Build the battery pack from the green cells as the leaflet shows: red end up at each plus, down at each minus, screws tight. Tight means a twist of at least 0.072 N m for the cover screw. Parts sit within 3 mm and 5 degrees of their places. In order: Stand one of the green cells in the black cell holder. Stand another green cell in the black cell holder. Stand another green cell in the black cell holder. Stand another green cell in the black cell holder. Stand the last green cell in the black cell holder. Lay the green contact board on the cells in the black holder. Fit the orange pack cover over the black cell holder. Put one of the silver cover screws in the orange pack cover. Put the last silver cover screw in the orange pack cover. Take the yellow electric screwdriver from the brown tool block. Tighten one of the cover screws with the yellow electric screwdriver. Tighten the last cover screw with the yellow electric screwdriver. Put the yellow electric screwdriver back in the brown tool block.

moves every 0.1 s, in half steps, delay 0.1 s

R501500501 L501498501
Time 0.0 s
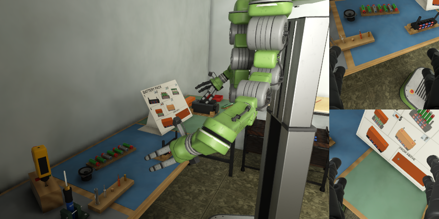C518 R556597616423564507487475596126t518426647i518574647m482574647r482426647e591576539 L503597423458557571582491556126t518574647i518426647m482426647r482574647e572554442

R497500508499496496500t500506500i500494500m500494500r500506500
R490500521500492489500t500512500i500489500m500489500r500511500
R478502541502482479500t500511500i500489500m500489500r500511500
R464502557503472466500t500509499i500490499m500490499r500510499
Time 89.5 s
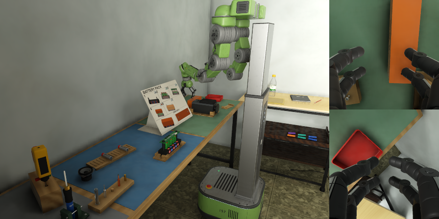C518 R603599791488594532468466588014t518485647i518515646m482515647r482485647e633580709 L548630743515595526587500450061t518538646i518462646m482462646r482538646e569574656

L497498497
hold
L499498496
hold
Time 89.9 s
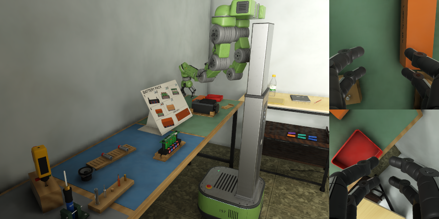C518 R603599791488594532468466588014t518485647i518515646m482515647r482485647e633580709 L548630743515595526587500451061t518538646i518462646m482462646r482538646e569573656

hold
hold
L523492506499502499500
L549484516497502497500
L582484527
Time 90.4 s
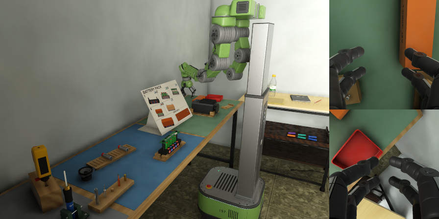C518 R603599791488594532468466588014t518485647i518515646m482515647r482485647e633580709 L549630743516595526587499450061t518538646i518462646m482462646r482538646e569573656

L600492531500498497500
L593506527503494500500
L568514518504492504500
L537512506
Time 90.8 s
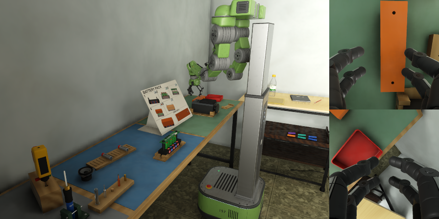C518 R603599791488594532468466588014t518485647i518515646m482515647r482485646e633580709 L567628750516595526587498451061t518538646i518462646m482462646r482538646e575572659

hold
hold
L499500499
Re501492496 L500502497e500490500
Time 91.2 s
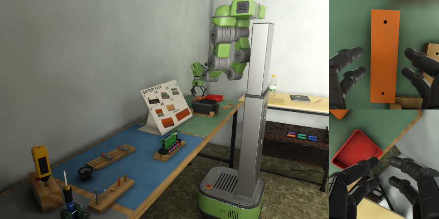C518 R603599791488594532468466588014t518485647i518515646m482515647r482485646e633580709 L571630751514595527588500453061t518538646i518462646m482462646r482538646e577573658

L500512497
L500526497
L500542497
L501542499
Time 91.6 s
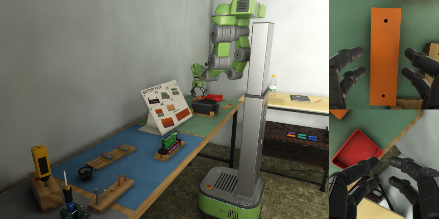C518 R603599791488594532468466588014t518485647i518515646m482515647r482485646e633579708 L571633751514595527588500453061t518538646i518462646m482462646r482538646e577572658

L500538497
L500526497
hold
L501504496
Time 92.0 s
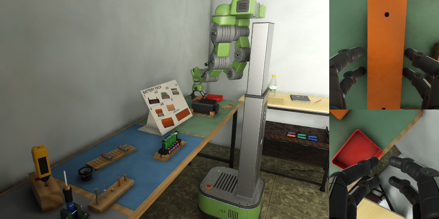C518 R603599791488594532468466588014t518485647i518515646m482515647r482485647e633579708 L571641751514595527588500453061t518538646i518462646m482462646r482538646e577573659

hold
Lt500497500i500503500m500503500r500497500
Lt500495500i500505500m500505500r500495500
L500500497
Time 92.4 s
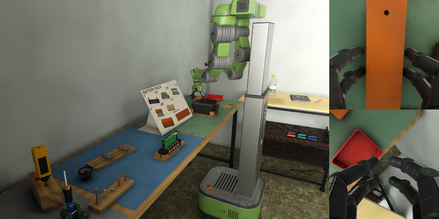C518 R603599791488594532468466588014t518485647i518515646m482515647r482485647e633579708 L571641751514595527588500453061t518538646i518462646m482462646r482538646e577574658

Lt500496500i500505500m500505500r500495500
Lt500496500i500505500m500505500r500496500
Lt500496500i500505500m500505500r500496500
Li500506499m500506499r500495499
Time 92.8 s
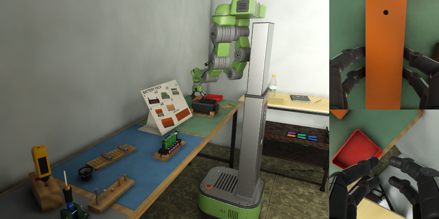C518 R603599791488594532468466588014t518485647i518515646m482515647r482485647e633579708 L571642751514595527588500453050t518533646i518467646m482467646r482533646e577574658

Lt500488498i500518496m500518496r500482496
Lt500479494i500530490m500530490r500470490
Lt500477492i500533488m500533488r500467488
hold
Lr500468489
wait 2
L501498499501502499500
hold
L500498497500500500500
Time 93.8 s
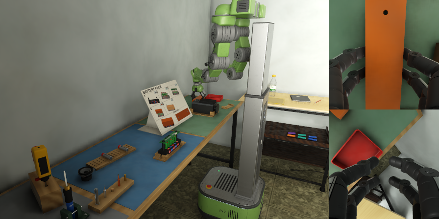C518 R603599791488594532468466588014t518485647i518515646m482515647r482485647e633579708 L571642751515595527588500453045t518530646i518469646m482469646r482530646e577574658

L500498497
hold
R499498504 L501496499
R488498534500502497500 L500488497
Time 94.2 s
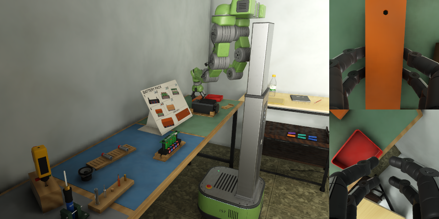C518 R603599791488594532468466588014t518485647i518515646m482515647r482485647e633579708 L571642751515595527588500453045t518530646i518469646m482469646r482530646e577574659

R475498566 L499474496
R467498587 L490452493501494501500
R467498584500498503500 L480428491501486501500
R479496553 L466406482501476501500
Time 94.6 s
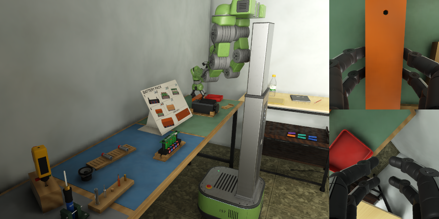C518 R599600802490594531468467589014t518485647i518515646m482515647r482485647e628578720 L571637751514595528589500454045t518530646i518469646m482469646r482530646e577573657

L457392475501470501500
L450386468503464503500
L444388462503464503500
L441392459503462503500e492482483
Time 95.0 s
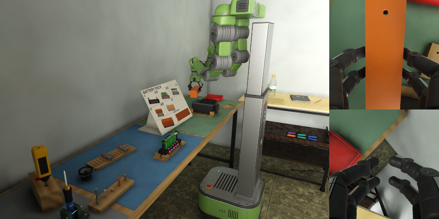C518 R596599810488594531468467589014t518485647i518515646m482515647r482485647e626577726 L562616747507595532596502473045t518530646i518469646m482469646r482530646e576570653

L437394458503462503500e489482489
L436398454504460501500
L434400447504460501500
L433406439503458503500
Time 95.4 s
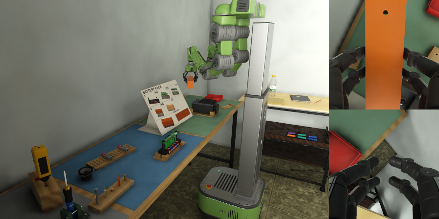C518 R596599809488594531468467589014t518485647i518515646m482515647r482485647e626576726 L549595738497593535600504499045t518530646i518469646m482469646r482530646e575567649

L432408435503458503500
L429414430504456501500
L429420427506456500500
L429426421506456500500
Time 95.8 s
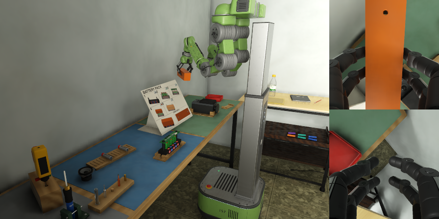C518 R596599809488594531468466588014t518485647i518515646m482515647r482485647e627577726 L535577726485592536596505529045t518530646i518469646m482469646r482530646e573560645

L428432417504456501500
L425438411504456501500e486476480
L427444407506456500500e485482481
L428452403506456500500e482486481
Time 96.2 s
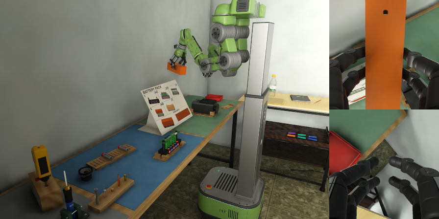C518 R596599809488594531468466588014t518485647i518515646m482515647r482485647e626577726 L520563710474591533583503556045t518530646i518469646m482469646r482530646e571554640

L428458400504456499500
L430466396504458499500
L431472394504458499500e485488476
L433478390506458500500e482496478
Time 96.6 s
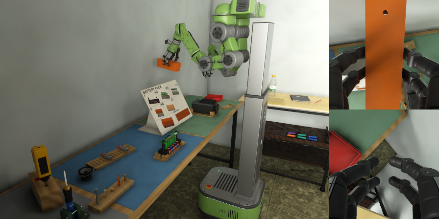C518 R596599809488594531468466588014t518485647i518515646m482515647r482485647e627576726 L505554690466590528562499578045t518530646i518469646m482469646r482530646e568550635

L434484389504458499500e479498478
L438492387504460499500e482496476
L440498386504460499500e481500477
R501498499 L443504383506462497500
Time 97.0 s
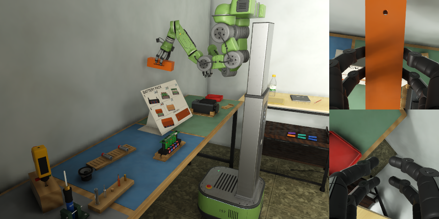C518 R596599809488594531468466588014t518485647i518515646m482515647r482485647e627577726 L491551668460589521537495593045t518530646i518469646m482469646r482530646e564550630

L445510383504462496500
L448516383503462497500
L452522382503460497500e475510474
Re499502501 L458528382503460497500e472516474
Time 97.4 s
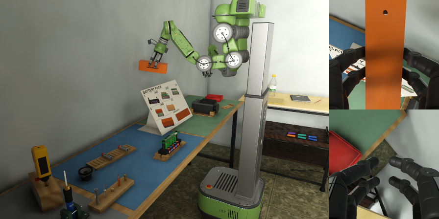C518 R596599809488594531468466588014t518485647i518515646m482515647r482485647e626577726 L479553644458590513511490599045t518530646i518469646m482469646r482530646e560549624

L461532382501462496500e474516473
L465536383501464496500
L469542382501464496500
L474548384501464496500e491506473
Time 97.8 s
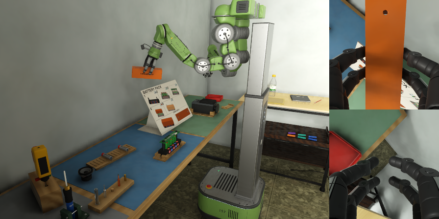C518 R596599809488594531468466588014t518485647i518515646m482515647r482485647e626577726 L471559620459591505484488598045t518530646i518469646m482469646r482530646e555552618

L481552385501466496500
L488556387499466496500e496508473
Re500506500 L495564388499466496500e495512474
Re499502501 L502568393499466496500e495520474
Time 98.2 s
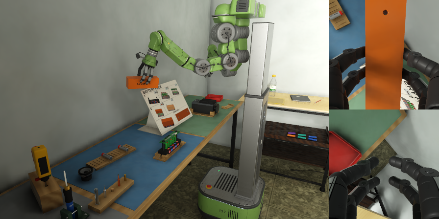C518 R596599809488594531468466588014t518485647i518515646m482515647r482485647e627576726 L466570596463593496460488591045t518530646i518469646m482469646r482530646e553553612

L507572395497466494500
L516574398497468494500
L526578403497468494500
L537582409497468494500
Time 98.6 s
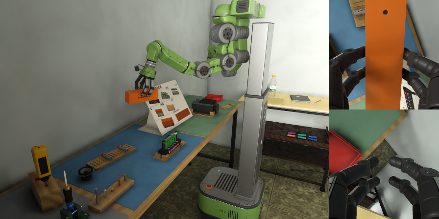C518 R596599809488594531468466588014t518485647i518515646m482515647r482485647e626577726 L467585574469594488440490579045t518530646i518469646m482469646r482530646e553557607

L547582416494470494500
L558584425494470494500
L566584433494472494500
L572580445494474494500
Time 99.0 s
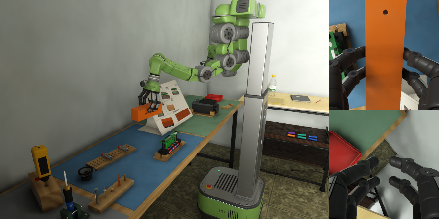C518 R596599809488594531468466588014t518485647i518515646m482515647r482485647e626577726 L475599558476595481425494566045t518530646i518469646m482469646r482530646e557563604

L573574455496476496500
L559556468496482496500
L541536479497490497500
L521516490
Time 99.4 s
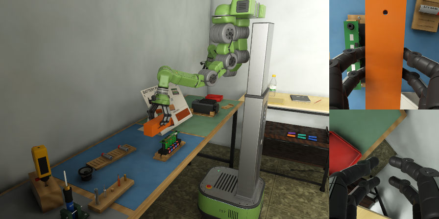C518 R596599809488594531468466588014t518485647i518515646m482515647r482485647e626577726 L490617547484595475414499551045t518530646i518469646m482469646r482530646e564568605

hold
hold
hold
hold
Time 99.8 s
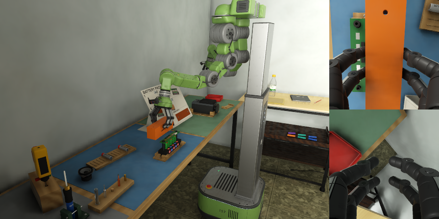C518 R596599809488594531468466588014t518485647i518515646m482515647r482485647e626577726 L492619545485595474413500549045t518530646i518469646m482469646r482530646e565569605

L503498500
L504498501
L504498501
hold
hold
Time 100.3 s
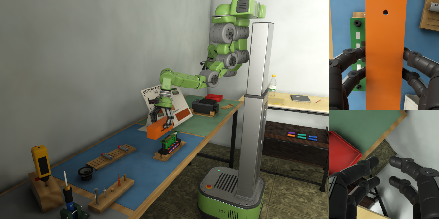C518 R596599809488594531468466588014t518485647i518515646m482515647r482485647e626577726 L493619546485595474413500550045t518530646i518469646m482469646r482530646e565569605

L511496495
L524496488499498499500
L540496478
L550498471
L550506471500498497500
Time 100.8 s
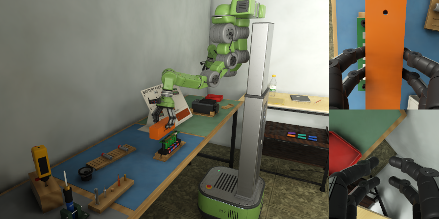C518 R596599809488594531468466588014t518485647i518515646m482515647r482485647e626577726 L496618544485595473413500549045t518530646i518469646m482469646r482530646e567570606

L539520477
L523540486
L510550496
L504550499
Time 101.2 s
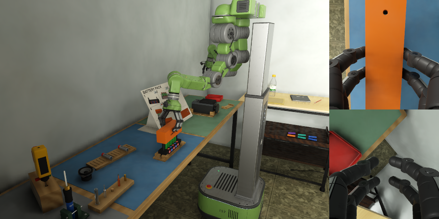C518 R596599809488594531468466588014t518485647i518515646m482515647r482485647e626577726 L504621539487595473412502548045t518530646i518469646m482469646r482530646e570571606

L503544500
L503530500
L501518501
L500506500
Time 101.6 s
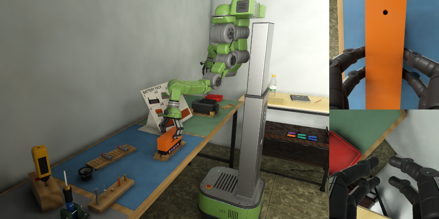C518 R596599809488594531468466588014t518485647i518515646m482515647r482485647e626577726 L505632539487595473412502548045t518530646i518469646m482469646r482530646e571573606

L500504500
L503502500
L504502499
L504502499
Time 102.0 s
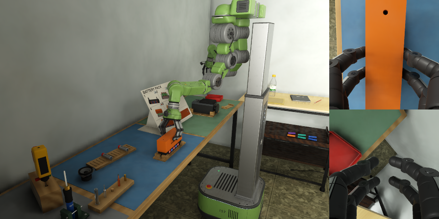C518 R596599809488594531468466588014t518485647i518515646m482515647r482485647e626577726 L505633539487595473412502548045t518530646i518469646m482469646r482530646e571574606

L501502499
hold
hold
hold
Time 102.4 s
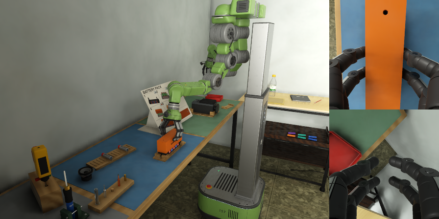C518 R596599809488594531468466588014t518485647i518515646m482515647r482485647e626577726 L505634538487595473412502548046t518531646i518469646m482469646r482531646e571574606

L503500500t500489497i500518495m500518495r500484496
Lt500499500i500501500m500501500r500499500
Lt500501500i500499500m500499500r500501500
Lt500501500i500499500m500499500r500501500
Lt500501500i500498500m500499500r500501500
Lt500502500i500498500m500498500r500502500
Lt500506500i500494500m500494500r500505500
Li500495500m500495500
Lt500503500i500497500
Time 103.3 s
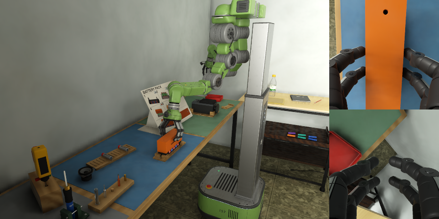C518 R596599809488594531468466588014t518485647i518515646m482515647r482485647e626577726 L505634539487595473412502548057t518537646i518464646m482464647r482536646e571574607

Lm500499500
L501490499
Re500498500 L501476499e500502500
L501456499
L501436501
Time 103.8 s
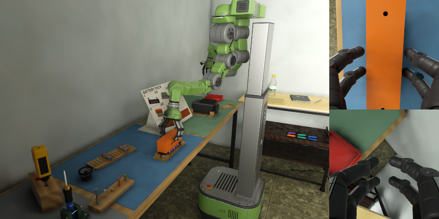C518 R596599809488594532468466588014t518485647i518515646m482515647r482485647e626576726 L505632538487595473412502548061t518538646i518462646m482462646r482538646e571574606

L501428501
L501436499
L501456499
L501478499
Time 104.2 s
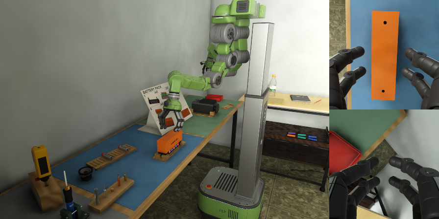C518 R596599809488594532468466588014t518485647i518515646m482515647r482485647e626576726 L505619539487595473412502548061t518538646i518462646m482462646r482538646e570571606

hold
hold
hold
hold
hold
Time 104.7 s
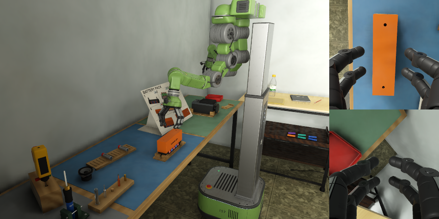C518 R596599809488594531468466588014t518485647i518515646m482515647r482485647e626576726 L505617539487595473412502548061t518538646i518462646m482462646r482538646e570570606

Lt500505502i500494501m500495501r500506502
Lt500516504i500483503m500483503r500517504
Lt500527502i500472502m500472502r500528502
Lt500525499i500471498m500471498r500529498
Lt500520497i500481497
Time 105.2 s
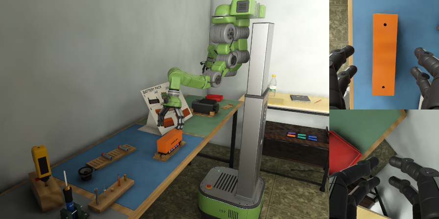C518 R596599809488594531468466588014t518485647i518515646m482515647r482485647e626576726 L505617539487595473412502548104t518560650i518440650m482440650r482560650e570570606

hold
Lm500496499
Lt501500500
L501496501t501496500i500503500m500504500r500497500
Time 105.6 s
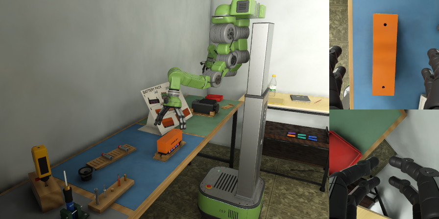C518 R596599809488594531468466588014t518485647i518515646m482515647r482485647e626576726 L505617539487595473412502548126t518575647i518427647m482426646r482573647e570570606

L494484506500504500500t500490500i500508500m500510500r500492500
L484468515500508500500t500488500i500512500m500512500r500488500
L470442529500516500500t500490500i500511500m500512500r500489500
L458422540500522500500t500493500i500511500m500512500r500489500
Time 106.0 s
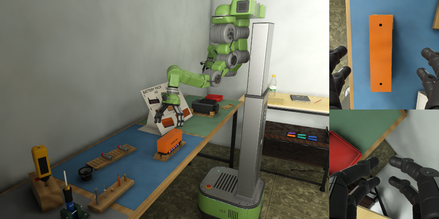C518 R596599809488594532468466588014t518485647i518515646m482515647r482485647e626576726 L502612541486595473414502551110t518563647i518437647m482437647r482563647e569569606

L448408550500526500500t500495500i500511500m500512500r500489500
L447406557500530500500t500495500i500511500m500512500r500489500
L445406564500532500500t500494499i500511499m500512496r500489499e469466499
L445410570500534500500t500492500i500511495m500512492r500489495e467466501
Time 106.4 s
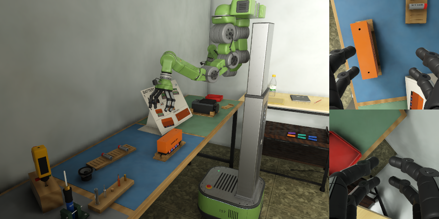C518 R596599809488594532468466588014t518485647i518515646m482515647r482485647e626576726 L493597550482595475424502565092t519556647i518449647m482450647r482551647e565563606

Re500506500 L448416578500538500500t500492499i500512489m500513486r500488489e469464505
L450422587500542500500t500491498i500513485m500512488r500487485e472464511
L456436595497544500500t500491494i500511489m500511492r500489489
L457444603497546500500t500491491i500510494m500510497r500490494
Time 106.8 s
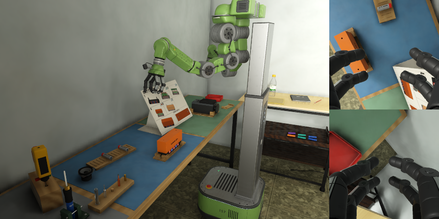C518 R596599809488594532468466588014t518485647i518515646m482515647r482485647e626577726 L481577569475595480447504585061t518544645i518467634m482469632r482533634e559556607

L466458611497546500500t500490488i500510498m500510499r500490498
L474468617497548500500t500489490i500512500m500511500r500488500
L484480621496548501500t500491494i500510500m500505500r500490500
L491490623494548500500t500492497i500505500m500505500r500495500e502502534
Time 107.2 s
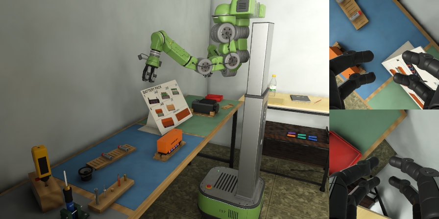C518 R596599809488594532468466588014t518485647i518515646m482515647r482485647e626577726 L473570592470594486478507597035t518530632i518480631m482481631r482520631e556552613

L498496624494548500500t500493499i500504500r500497500e502506534
L504502625494546497500t500490500i500502500r500498500e505508531
L509506625494544497500t500498499i500503499m500503499r500497499e507508533
Re499500501 L515506625494542497500t500495497i500509495m500509495r500490495e507508533
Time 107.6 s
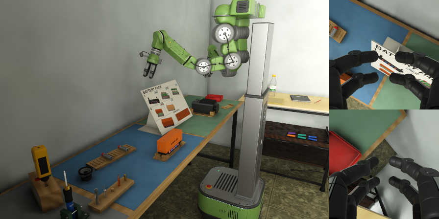C518 R596599809488594532468466588014t518485647i518515646m482515647r482485647e626577726 L473569618467594492511512599020t518520631i518485631m482484631r482516631e557553620

L522508623494540497500t500496500i500500499m500499500r500499500
L526506622494540497500t500496499i500503499m500503499r500497499
L531506621494540497500t500493498i500507497m500507497r500494497
L533506621493538496500t500499501i500497502m500497502r500504502
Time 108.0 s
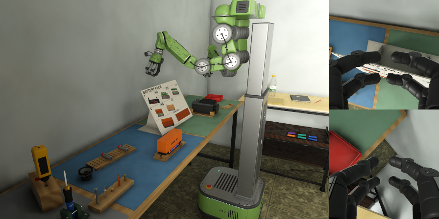C518 R596599809488594531468466588014t518485647i518515646m482515647r482485647e626577726 L477570644467594496539517591012t518516629i518489629m482488629r482511629e559554626

Re499498501 L539506621494536494500e498494538
L540504619493536493500t500502502m500493503e497492540
L543506617494536491500r500503501e498488541
L548508615494534491500e498488544
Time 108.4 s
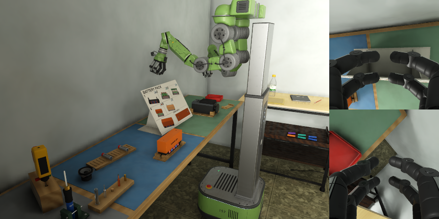C518 R596599809488594531468466588014t518485647i518515646m482515647r482485647e626577726 L485572669470595498561520576014t518515631i518486630m482485631r482515631e560552634

L553516613496534490500e498492544
L555524608495532489500
L556536601496530487500
L556552593496528487500
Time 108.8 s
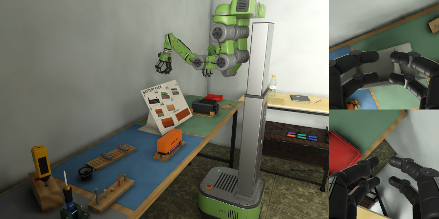C518 R596599809488594531468466588014t518485647i518515646m482515647r482485647e627576726 L494575690476597500577519561014t518515631i518485631m482485631r482515631e559550643

L555570583497526486500
L553584572499522487500
L546598559499516487500
L539606549500514489500
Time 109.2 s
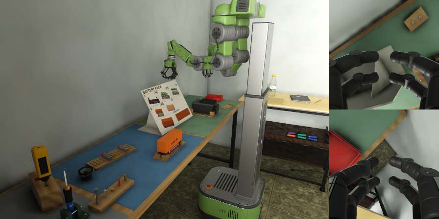C518 R596599810488594531468466588014t518485647i518515646m482515647r482485647e627576726 L507591710486599500589512544014t518515631i518485631m482485631r482515631e560552651

L533612543502512490500
L529616536502508490500
L523620533502506490500
L521622530503504492500
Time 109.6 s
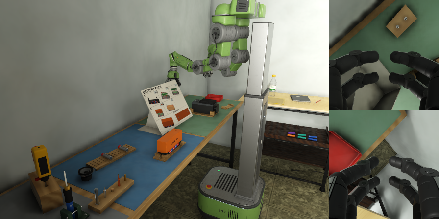C518 R596599809488594531468466588014t518485647i518515646m482515647r482485647e627576726 L514614719494600499593506537014t518515631i518485631m482485631r482515631e561559655

L515618527503502494500
L511608523501500496500
L507582518503500497500
L504554510503502497500
